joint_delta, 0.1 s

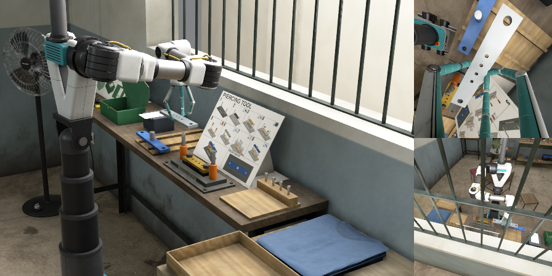R joints 78 13 -85 97 78 -93 92, 544 82 160, 1 0 -100, 99 -16 1, 33, tips 0 -38 199, 5 15 195, -5 15 195. Torso joints 477. Base. Camera -883 -1799 916, 60 72 -34, 77 -64 1

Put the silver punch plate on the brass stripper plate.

R516592528605539469510485t500529494i496484496m504483496 B500500500
